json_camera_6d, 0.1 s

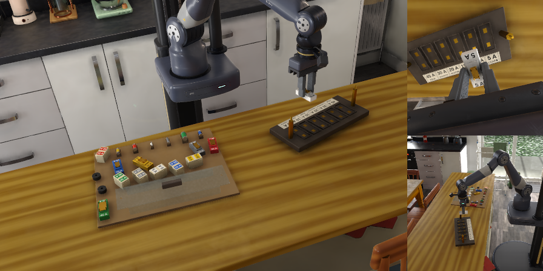R 315 -138 1297, 9 81 58, -84 37 -39, 25. Base. Camera 823, -9 -81 -58
{"arm": {"position": [0.315, -0.138, 1.297], "rotation": [0.530, 0.455, -0.715, -0.844, 0.369, -0.390], "gripper": 0.025}, "base": [0.000, 0.000, 0.000]}

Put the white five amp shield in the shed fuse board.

{"arm": {"position": [0.309, -0.105, 1.300], "rotation": [0.537, 0.451, -0.713, -0.839, 0.372, -0.397], "gripper": 0.000}, "base": [0.000, 0.000, 0.000]}
